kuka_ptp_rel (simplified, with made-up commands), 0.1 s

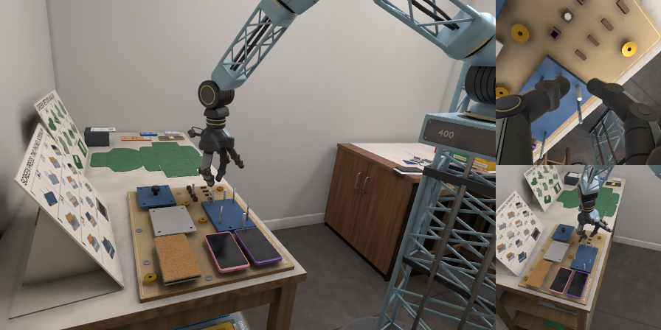R joints 29 61 -27 89 31 39 85, 539 -555 101, -7 -4 -100, -90 -43 8, 20, tips 0 -23 176, 30 125 157, 0 21 178, -30 122 159. Torso joints 714. Camera 1022 241 472, -58 -75 -32, -81 58 9

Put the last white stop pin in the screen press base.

PTP_REL {A1 0.73, A2 1.85, A3 -0.49, A4 -4.15, A5 -0.10, A6 2.37, A7 1.51}
GRIP(20.4)
